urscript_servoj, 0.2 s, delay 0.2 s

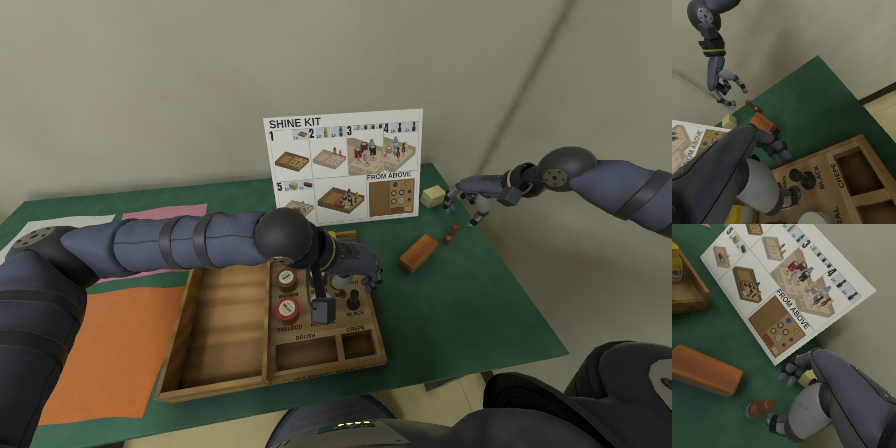R joints 69 93 -74 116 86 -47 4, 460 -403 111, 0 0 -100, 94 34 1, 42, tips 15 18 124, 23 75 125, 6 76 125, -10 40 66, -21 39 60. L joints 77 19 -85 123 66 -63 24, 329 -98 105, 0 0 -100, -14 99 0, 36, tips 15 -21 125, 24 -72 125, 6 -72 126, -10 -40 66, -21 -39 59. Torso joints 632. Base. Head -12 49. Camera 127 -17 541, 65 -14 -75, -21 -98 0
servoj([1.1976, 1.6217, -1.2980, 2.0200, 1.5030, -0.8221, 0.0712]) # right
rq_move(142) # right
set_thumb([0.015, 0.018, 0.124]) # right
set_index([0.023, 0.075, 0.125]) # right
set_middle([0.006, 0.076, 0.125]) # right
set_ring([-0.010, 0.040, 0.066]) # right
set_little([-0.021, 0.039, 0.060]) # right
servoj([1.3416, 0.3268, -1.4785, 2.1546, 1.1435, -1.1020, 0.4257]) # left
rq_move(159) # left
set_thumb([0.015, -0.021, 0.125]) # left
set_index([0.024, -0.072, 0.125]) # left
set_middle([0.006, -0.072, 0.126]) # left
set_ring([-0.010, -0.040, 0.066]) # left
set_little([-0.021, -0.039, 0.059]) # left
set_torso([0.632])
set_base([0.000, 0.000, 0.0000])
set_head([-0.2127, 0.8494])

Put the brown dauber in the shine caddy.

servoj([1.1877, 1.6202, -1.3054, 2.0171, 1.4947, -0.8068, 0.0710]) # right
servoj([1.4280, 0.3959, -1.3754, 2.2075, 1.2656, -1.1758, 0.4665]) # left
set_middle([0.006, -0.073, 0.126]) # left
set_base([0.000, 0.000, -0.0003])
